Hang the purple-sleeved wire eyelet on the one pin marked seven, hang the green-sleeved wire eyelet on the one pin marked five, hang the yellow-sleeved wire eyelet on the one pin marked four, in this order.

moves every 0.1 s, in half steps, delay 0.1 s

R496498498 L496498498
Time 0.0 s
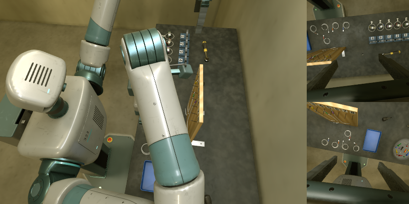C561 R493624308500600500493500400128e507597235 L542624416500600500507500600128e463576441

B497498500
B490491500
L494496496 B481482500
B472474500
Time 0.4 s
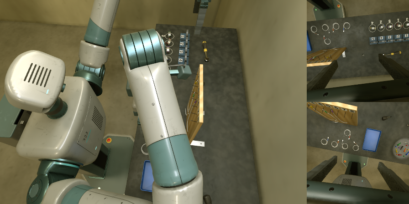C561 R490625306499600499493499400128e503597231 L538625414499600499507501600128e458576438

B464467500
B459462500
B455459500
B454458500
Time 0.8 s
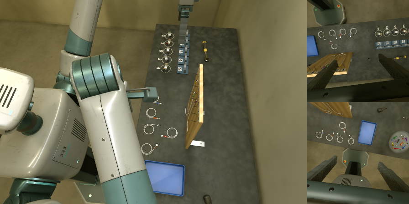C561 R470624289500600500493500400128e484596216 L518623397500600500507500600128e439576423

B455459500
B458462500
R500500498 B463466500
B470472500
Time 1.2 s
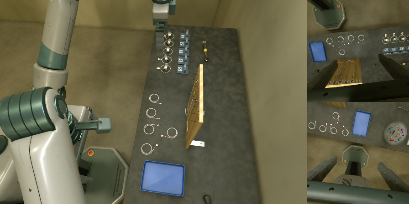C561 R450624274500600500493500400128e465597201 L498623382500600500507500600128e420576407

L502500500 B478480500
B487489500
hold
hold
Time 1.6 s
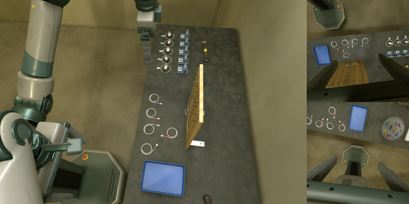C561 R443624268500600500493500400128e458597196 L492623376500600500507500600128e413576402

hold
hold
hold
hold
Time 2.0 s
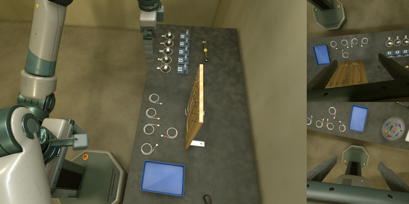C561 R444624269500600500493500400128e458597196 L492624377500600500507500600128e413576402

hold
hold
hold
hold
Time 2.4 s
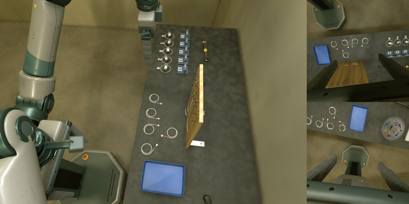C561 R444624269500600500493500400128e458597196 L492624377500600500507500600128e413576402

hold
hold
L502506492508516494500
L512518490520534490494
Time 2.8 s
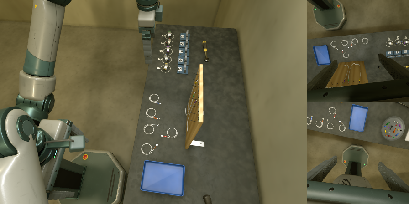C561 R444624269500600500493500400128e458597196 L492624377501600501509499600128e413576402

L524530484534558484500
L534538476544578478481
L538544470552594476500
L540546470556602476480
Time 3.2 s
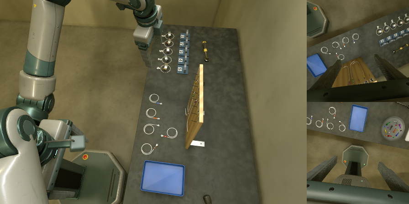C561 R444624269500600500493500400128e458597196 L498630374516597521546474585103e413575401

L542548470560606478500
L544550468562606478480
L546552466566604480500e508524522
L546552464568604478479
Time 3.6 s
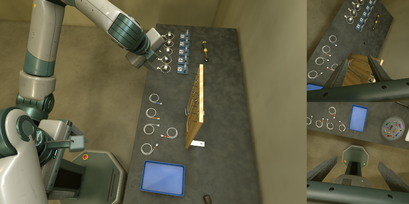C561 R444624269500600500493500400128e458597196 L506639369546582535578444528063e413577403

L546552462570602478500
L546552460570598476479
L544550460570592474500e520554538
L540550460568584472500e526564540
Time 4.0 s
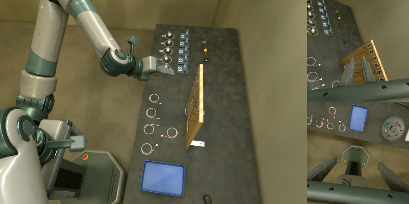C561 R444624269500600500493500400128e458597196 L514649363575559530566438458020e415584408

L538548462564574470500e530570540
L534546462562566468500e534574538
L532544464560560466500
L528540466558554464497
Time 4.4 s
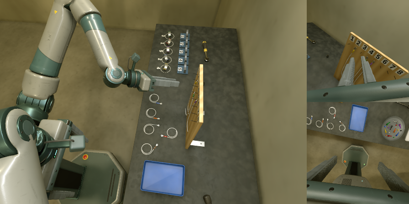C561 R444624269500600500493500400128e458597196 L521657357592536513529454416020e420596415

L526538468556548462497
L524536468556542460500
L522532472552536460500
L518528476546530462500
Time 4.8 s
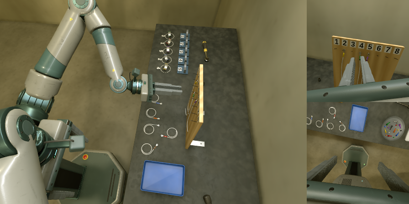C561 R444624269500600500493500400128e458597196 L526664352599513496498482402017e427608418

L510520480534522470500
L504514484522516478500
L498506490512508488500
L498500494506504494500
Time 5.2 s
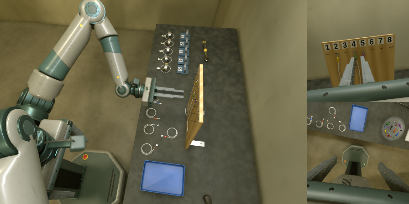C561 R444624269500600500493500400128e458597196 L528668350599500486486499401017e431614419

hold
L498496498
hold
hold
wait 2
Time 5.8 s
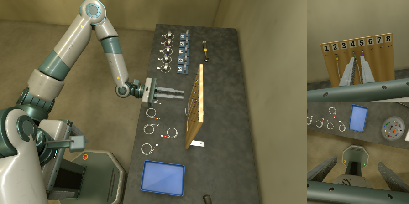C561 R444624269500600500493500400128e458597196 L528668350599500486486500401017e431615419

L494496496
hold
hold
hold
L504500488
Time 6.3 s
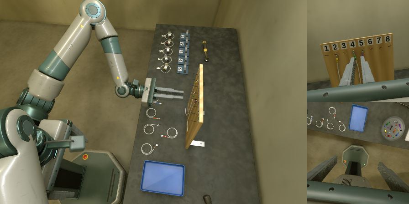C561 R444624269500600500493500400128e458597196 L527667349599500486486500401017e431615419

L512504478500498500500
L528508468
L540508462500498500500
L552506468
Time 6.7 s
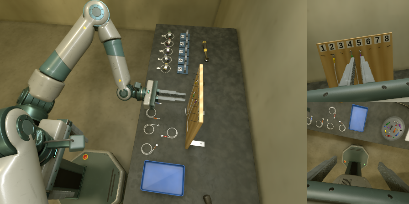C561 R444624269500600500493500400128e458597196 L531669345599500487487500401017e438614413

L554502476500498500500
L546500486
L532496492
L516496496
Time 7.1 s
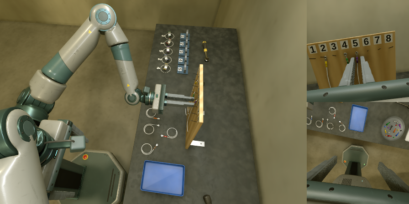C561 R444624269500600500493500400128e458597196 L540669342599500488488500401017e444613408

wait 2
L498498498
hold
L498498498
L498498498
L500500498
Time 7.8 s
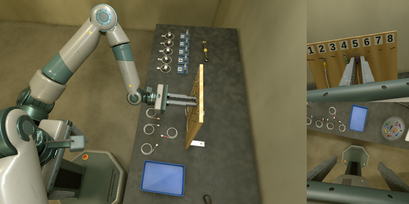C561 R444624269500600500493500400128e458597196 L541669342599500488488500401017e444613407

L500500498500500500483
hold
hold
hold
L496496498
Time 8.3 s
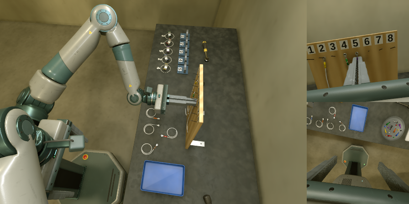C561 R444624269500600500493500400128e458597196 L541670343599500488488500401004e444613407

L492494498
L482490498
L472486500
L464484502
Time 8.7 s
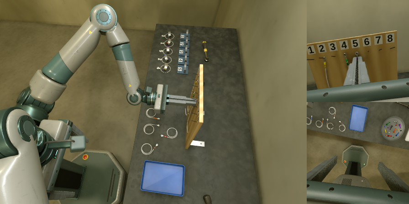C561 R444624269500600500492500400128e458597196 L540669342599500487487500401004e443613408

L462482504
L464484498
L468488490
L472490474
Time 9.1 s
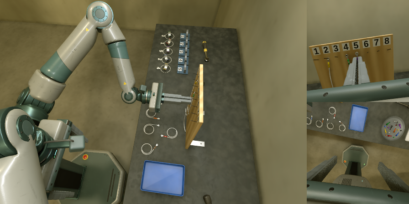C561 R444624269500600500493500400128e458597196 L534667343599500487487500401004e440612410

L476492458
L482494444
L486496436
L492498436
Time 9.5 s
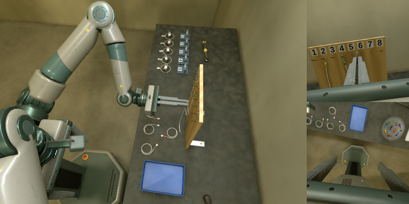C561 R444624269500600500493500400128e458597196 L530666336599500488488500401004e445610405

L500500444
L504502456
L506502472
L504500486
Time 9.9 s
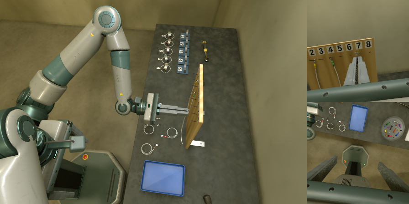C561 R444624269500600500493500400128e458597196 L531666327599500488488500401004e452609397

L502500492
hold
hold
hold
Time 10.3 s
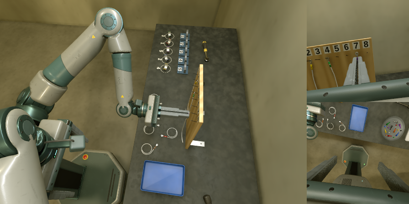C561 R444624269500600500493500400128e458597196 L532667326599500488488500401004e453609396

hold
hold
hold
L500498500
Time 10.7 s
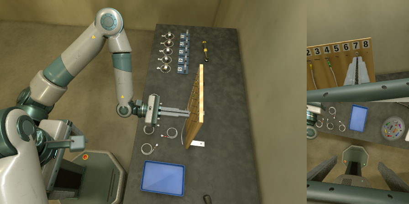C561 R444624269500600500493500400128e458597196 L532667326599500488488500401004e453609396

L502498500
L508500498
L514504496
L522506494
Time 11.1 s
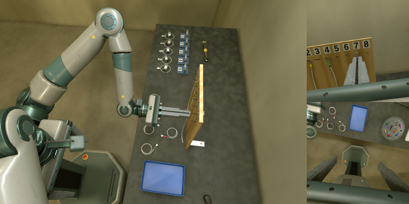C561 R444624269500600500493500400128e458597196 L533667326599500487487500401004e453610396

L528508494
L526508494
L520508494
L510504496
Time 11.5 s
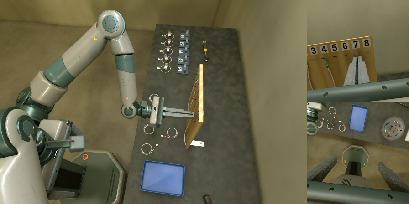C561 R444624269500600500493500400128e458597196 L538669326599500488488500401004e455611394

hold
hold
hold
hold
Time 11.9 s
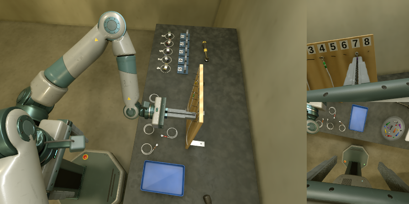C561 R444624269500600500493500400128e458597196 L539669326599500488488500401004e455611394

hold
hold
hold
hold
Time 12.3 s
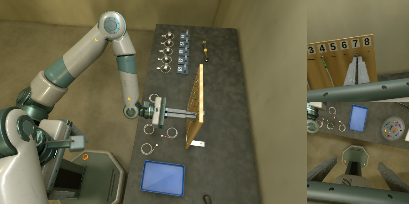C561 R444624269500600500493500400128e458597196 L539669326599500488488500401004e455611394

hold
L498498496500500500514
hold
hold
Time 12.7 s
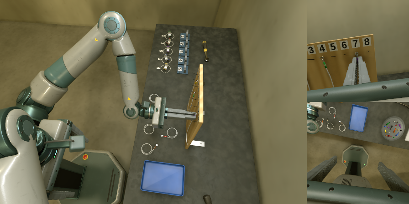C561 R444624269500600500493500400128e458597196 L539669326599500488488500401018e455611394

L498496498
hold
L490496500
L482498500
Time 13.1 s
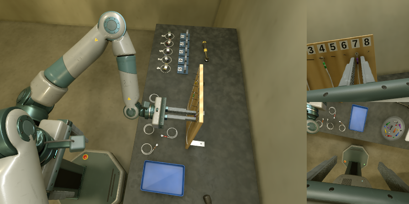C561 R444624269500600500493500400128e458597196 L539669326599500488488500401018e455611394

L476498508
L474496518
L478496536
L484496554
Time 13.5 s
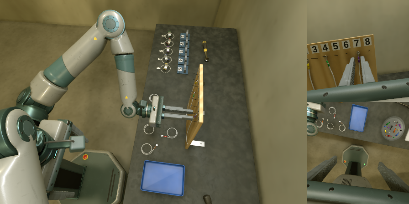C561 R444624269500600500493500400128e458597196 L535669329599500488488500401018e453611397

L492496570
L500496580
L506496580
L512496576
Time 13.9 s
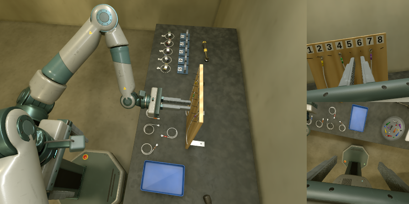C561 R444624269500600500493500400128e458597196 L535669342599500487487500401018e443612408

L516496560
L518496544
L522496526
L524496510
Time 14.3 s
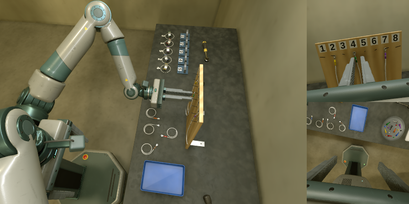C561 R444624269500600500493500400128e458597196 L538669350599500487487500401018e437614414

L518498500
hold
hold
L498496498
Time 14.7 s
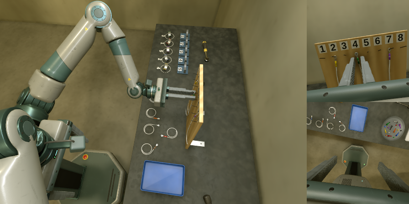C561 R444624269500600500493500400128e458597196 L541669351599500487487500401018e438614413

hold
hold
L498496498500500498482
hold
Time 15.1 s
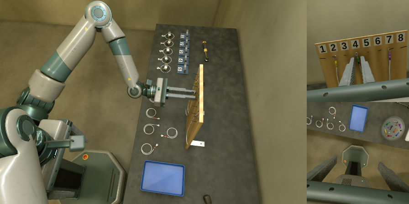C561 R444624269500600500493500400128e458597196 L541669351599500488488500401004e438614413

hold
hold
L494496498
L488492498
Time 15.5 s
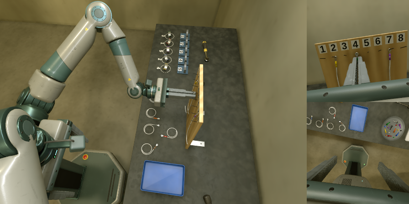C561 R444624269500600500493500400128e458597196 L541669351599499488488500401004e438614413

L482488500
L472486502
L466486502
L464486494
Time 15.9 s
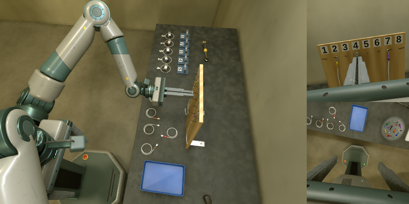C561 R444624269500600500493500400128e458597196 L537667351599499488488500401004e435613415

L470488484
L478492470
L486494462
L496498460
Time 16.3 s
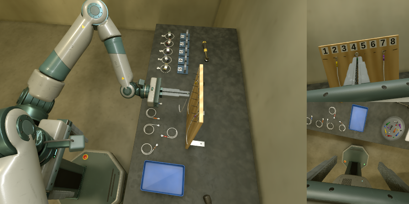C561 R444624269500600500493500400128e458597196 L533666348599499487487500401004e436612414

L504502466
L508502476
L506502486
hold
